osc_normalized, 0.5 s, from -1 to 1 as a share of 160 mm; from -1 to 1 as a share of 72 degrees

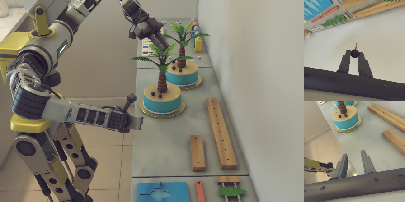R 415 -148 191, 20 79 -57, 97 -25 0, 32. L 498 71 400, 67 -48 -57, 58 81 0, 19. Base. Camera 629 -1264 1001, -11 84 -54, 99 13 -1

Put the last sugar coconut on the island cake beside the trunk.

[0.000, 0.003, -0.002, 0.000, 0.000, 0.000, 0.42, -0.003, 0.003, 0.000, 0.000, 0.000, 0.000, 0.67, 0.000, 0.000, 0.060]
